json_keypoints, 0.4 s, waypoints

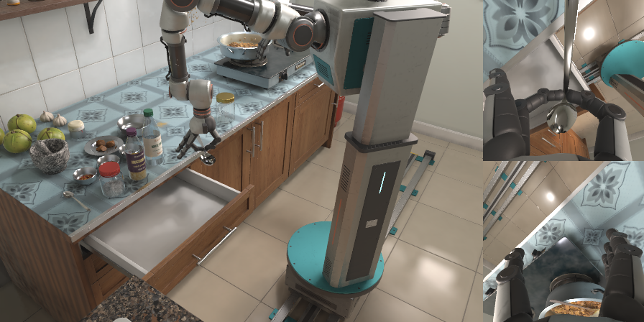R 643 90 976, 0 0 -100, 0 100 0, 126, tips 0 -75 145, 23 74 147, 0 74 147, -23 74 147. L 133 557 829, 0 0 -100, -4 -100 0, 1, tips 0 13 129, 23 -92 138, 0 -6 130, -23 -92 138. Base. Camera -1071 812 1608, 79 -26 -56, -31 -95 1
{"right": {"points": [643.5, 90.4, 1096.1, 643.4, 17.4, 976.0, 643.5, 163.5, 976.1], "thumb": [0.0, -75.3, 145.1], "index": [23.0, 73.6, 146.7], "middle": [0.0, 73.6, 146.7], "ring": [-23.0, 73.6, 146.7]}, "left": {"points": [132.4, 557.6, 949.0, 132.3, 546.7, 829.0, 133.3, 568.1, 829.0], "thumb": [0.0, 12.8, 128.6], "index": [23.0, -92.2, 137.8], "middle": [0.0, -6.4, 129.7], "ring": [-23.0, -92.1, 137.8]}, "base": [0.0, 0.0, 0.000]}

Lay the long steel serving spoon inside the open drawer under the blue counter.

{"right": {"points": [643.7, 90.6, 1095.8, 643.6, 17.6, 975.9, 643.8, 163.7, 975.8]}, "left": {"points": [21.4, 625.8, 911.9, 17.0, 617.0, 791.9, 26.2, 634.7, 791.9], "thumb": [0.0, 10.0, 127.0], "index": [23.0, -94.5, 136.6], "middle": [0.0, -3.4, 128.1], "ring": [-23.0, -94.5, 136.6]}}
